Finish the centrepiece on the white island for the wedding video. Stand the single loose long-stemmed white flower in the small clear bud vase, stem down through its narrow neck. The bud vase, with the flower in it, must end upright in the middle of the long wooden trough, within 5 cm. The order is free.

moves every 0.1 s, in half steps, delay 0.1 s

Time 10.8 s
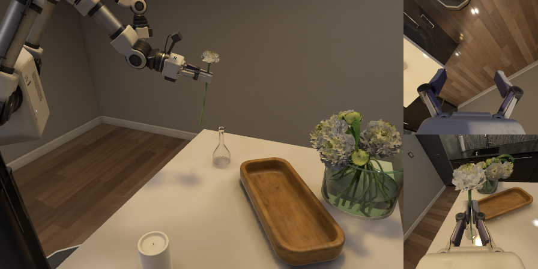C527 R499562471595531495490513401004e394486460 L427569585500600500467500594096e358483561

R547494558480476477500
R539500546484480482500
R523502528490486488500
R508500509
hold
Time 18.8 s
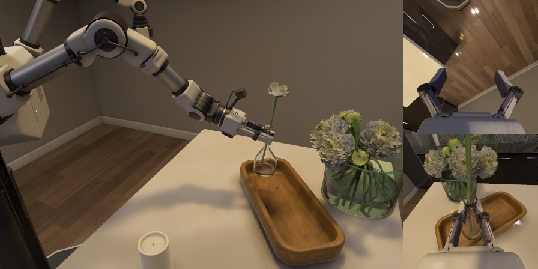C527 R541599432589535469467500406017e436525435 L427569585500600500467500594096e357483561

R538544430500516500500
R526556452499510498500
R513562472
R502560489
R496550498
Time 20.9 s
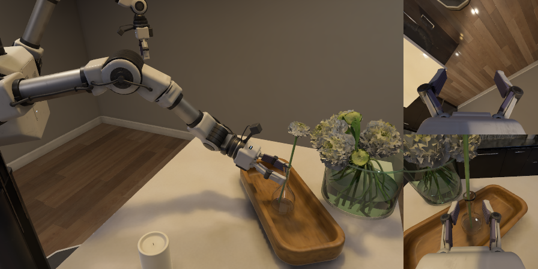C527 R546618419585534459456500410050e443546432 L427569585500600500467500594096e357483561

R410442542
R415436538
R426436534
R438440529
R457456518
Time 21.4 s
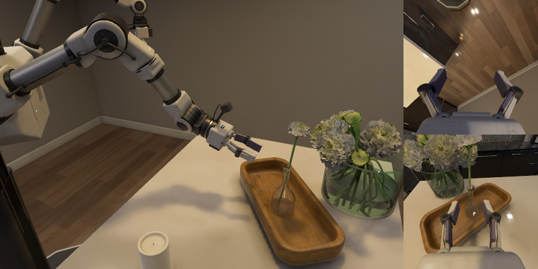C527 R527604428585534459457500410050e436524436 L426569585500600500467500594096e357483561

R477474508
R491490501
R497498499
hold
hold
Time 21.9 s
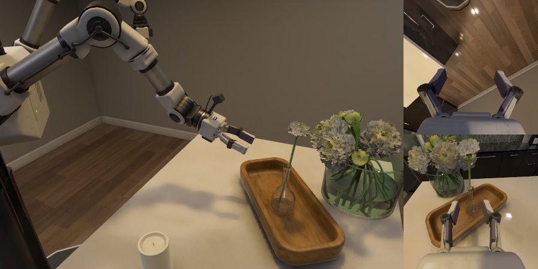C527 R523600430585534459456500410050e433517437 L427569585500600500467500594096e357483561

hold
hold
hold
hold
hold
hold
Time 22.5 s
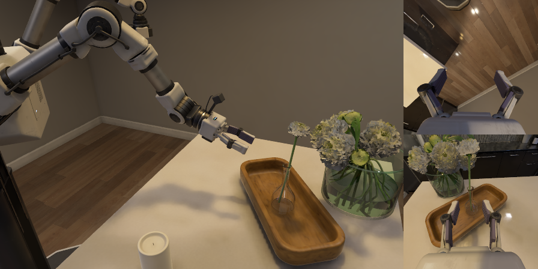C527 R523600430585534459456500410050e433517437 L427569585500600500467500594096e357483561

hold
hold
hold
hold
hold
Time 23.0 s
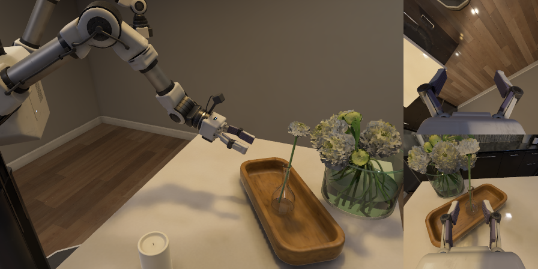C527 R523600430585534459456500410050e433517437 L427569585500600500467500594096e357483561

done
